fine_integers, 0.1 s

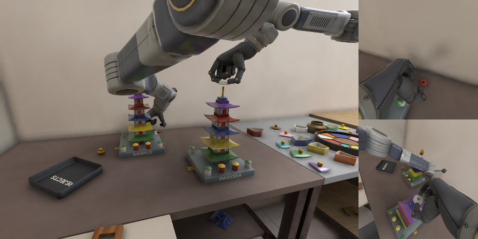R 356 38 284, -19 28 -94, 82 58 0, 12, tips 17 27 107, 17 65 108, 6 45 63, -10 42 56, -22 42 50. L 722 190 40, 24 -24 -94, -71 -70 0, 21, tips 17 -22 107, 17 -72 108, 7 -43 74, -10 -40 66, -21 -39 60. Camera -125 319 334, 92 -27 -29, -28 -96 1
35608,3800,28392,-13034,-25116,-2279,1244,1687,2746,10662,1746,6498,10777,637,4484,6319,-997,4235,5591,-2191,4203,5045,72236,18993,4017,27381,-11498,4874,2131,1680,-2152,10652,1657,-7241,10766,661,-4323,7399,-965,-4012,6608,-2103,-3901,5985

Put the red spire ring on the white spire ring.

35610,3731,27448,-13033,-25114,-2288,0,1853,3760,10214,1956,5294,10215,638,4441,6322,-1050,4188,5664,-2154,4205,5031,72595,18653,2223,27382,-11499,4870,2137,1655,-2198,10686,1652,-7236,10770,661,-4372,7349,-968,-4019,6584,-2126,-3893,5967
